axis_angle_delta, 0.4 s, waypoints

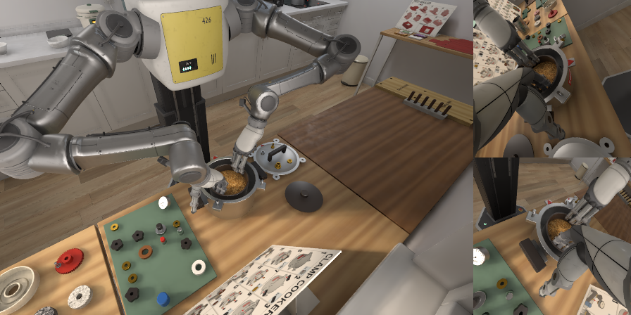R 469 -216 119, 4 -24 -97, -29 92 -24, 96, tips 10 -4 134, 25 110 135, 7 108 135, -11 108 131. L 404 4 119, -9 22 -97, -27 94 23, 96, tips 10 4 134, 25 -110 135, 7 -108 135, -11 -109 131. Base. Camera 839 -387 703, -55 44 -71, 61 79 2

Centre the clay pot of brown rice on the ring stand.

right position: 0.5 -1.0 -0.1; rotation: -0.26 -0.85 -0.46 2.1; gripper: 8.0; thumb: 0.0 0.0 0.0; index: 0.0 -3.0 0.2; middle: 0.0 -2.0 -0.1; ring: -0.1 -2.1 0.1
left position: -0.1 0.9 -0.1; rotation: 0.81 -0.53 0.26 1.9; gripper: 8.1; thumb: 0.0 0.0 0.0; index: 0.0 3.1 0.2; middle: -0.1 1.6 0.0; ring: -0.1 1.9 0.1
base: 0.0 0.0 0.0
